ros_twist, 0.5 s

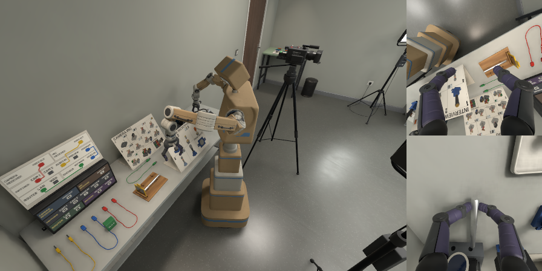R 338 -560 888, 4 7 -100, -81 59 1, 8, tips 0 -11 145, 0 13 145. L 399 394 1198, 0 0 -100, 83 55 0, 73, tips 0 45 146, 0 -45 147. Base. Camera 179 1218 2033, 3 -78 -63, -100 -4 0

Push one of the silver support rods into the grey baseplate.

right_twist: {linear: {x: 0.007, y: 0.000, z: -0.013}, angular: {x: 0.01, y: 0.00, z: -0.01}}
right_gripper: {position: 0.000}
right_thumb: {thumb_x: 0.000, thumb_y: -0.002, thumb_z: 0.004}
right_index: {index_x: 0.000, index_y: 0.000, index_z: 0.000}
left_twist: {linear: {x: 0.000, y: 0.000, z: 0.000}, angular: {x: 0.00, y: 0.00, z: 0.00}}
left_gripper: {position: 0.074}
left_thumb: {thumb_x: 0.000, thumb_y: 0.000, thumb_z: 0.000}
left_index: {index_x: 0.000, index_y: 0.000, index_z: 0.000}
cmd_vel: {linear: {x: 0.000, y: 0.000}, angular: {z: 0.000}}
